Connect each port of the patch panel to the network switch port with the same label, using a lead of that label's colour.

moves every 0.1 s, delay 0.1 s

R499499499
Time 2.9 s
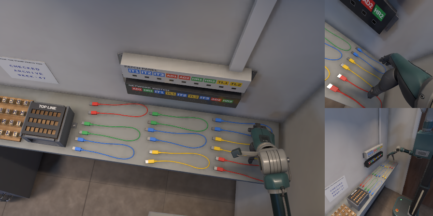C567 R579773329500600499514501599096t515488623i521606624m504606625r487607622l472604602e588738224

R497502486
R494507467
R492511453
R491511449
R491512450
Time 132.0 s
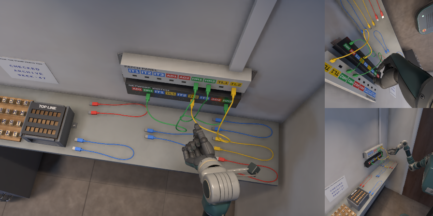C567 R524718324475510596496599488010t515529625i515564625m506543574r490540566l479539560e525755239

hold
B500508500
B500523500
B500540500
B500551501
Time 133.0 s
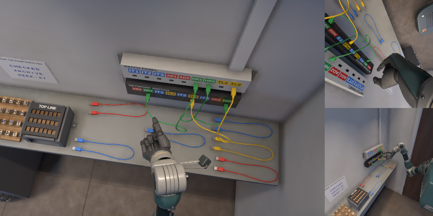C567 R489718329474510596497599488010t515529625i515564625m506543574r490540566l479539560e489755244

hold
hold
hold
hold
hold
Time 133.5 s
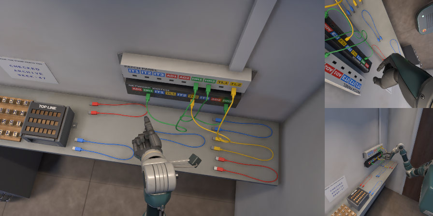C567 R489718329474510596496599488010t515529625i515564625m506543574r490540566l479539560e488755244

hold
hold
hold
hold
hold
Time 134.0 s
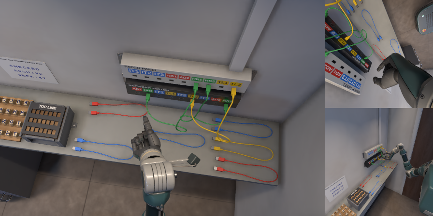C567 R487718330474510596496599488010t515529625i515564625m506543574r490540566l479539560e488755244

R491501500503495495500t500497500i500503500
R484502502506490490500
R481503502507487487500
R482503502507487487500
R482504502507487487500
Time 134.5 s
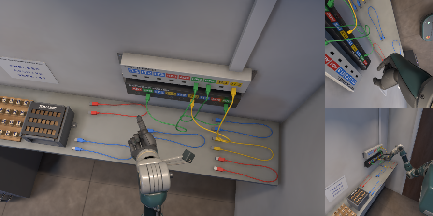C567 R481719330462507592512599497014t515526625i515567625m506544574r490540566l479539560e487757241

R482504503507488488500
R482506504507488488500
R483508505507487487500
R483510506507487487500
R483513507507488488500
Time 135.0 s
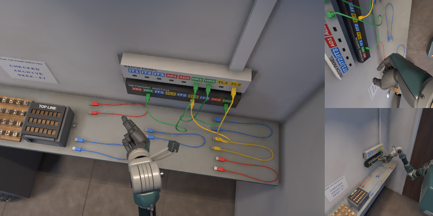C567 R471723333443507582533593515014t515526625i515567625m506544574r490540566l479539560e486760237

R483516509507488488500
R484519510507488488500
R484521511507487487500
R483523512507487487500
R484524513507488488500
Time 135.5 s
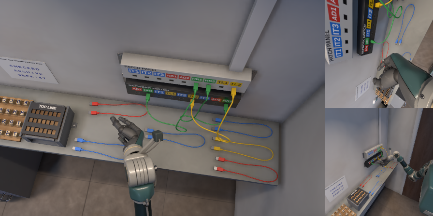C567 R463733338427512567547581536014t515526625i515567625m506544574r490540566l479539560e484762234

R484525513507488488500
R484526513507488487500
R484526514507488487500
R483526514507488488500
R483525514507488488500
